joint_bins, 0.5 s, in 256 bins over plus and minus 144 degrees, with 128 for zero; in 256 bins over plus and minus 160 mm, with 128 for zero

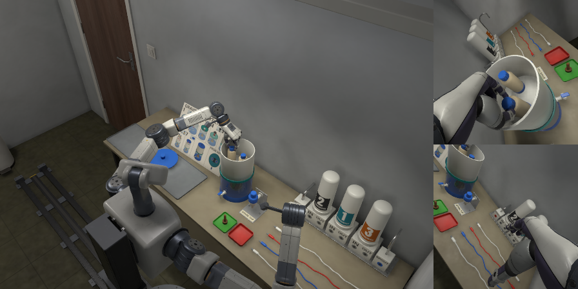R joints 56 78 -8 111 -83 101 -173, 419 -400 403, 0 0 -100, 92 39 0, 96, tips 15 -12 123, 21 106 124, 4 106 125, -13 107 122, -28 104 102. L joints 94 26 -75 56 112 -82 -51, 664 121 301, 1 0 -100, -15 99 -1, 13, tips 16 -28 124, 15 -67 125, 6 -45 63, -10 -42 56, -22 -42 51. Torso joints 664. Base. Camera -320 -764 1519, 52 53 -67, 71 -71 -1

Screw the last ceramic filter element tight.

128 128 128 128 128 128 128 255 128 128 128 128 128 128 128 128 128 128 128 128 128 128 128 129 133 126 140 121 138 152 45 128 130 128 128 126 128 128 129 131 128 128 130 128 128 129 128 128 128 128
